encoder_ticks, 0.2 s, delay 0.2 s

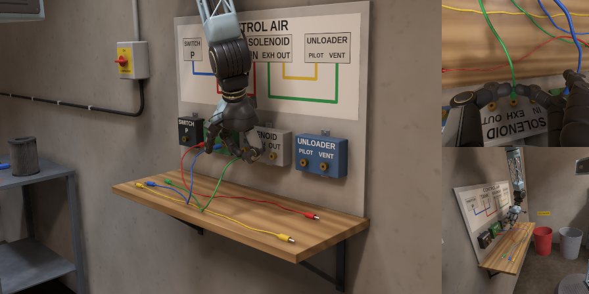R joints 21 67 -18 109 -69 -32 -24, 607 -313 126, 35 9 -93, 33 92 21, 3, tips 0 -18 158, 30 101 173, 0 8 160, -30 102 173. Torso joints 862. Camera -527 -886 433, 85 48 -21, 48 -88 -3
2284,2809,1839,3291,1264,1678,1779,3,0,-18,158,30,101,173,0,8,160,-30,102,173,862

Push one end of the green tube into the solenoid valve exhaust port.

2287,2810,1844,3269,1237,1690,1810,0,0,-15,156,30,102,173,0,4,158,-30,102,173,862
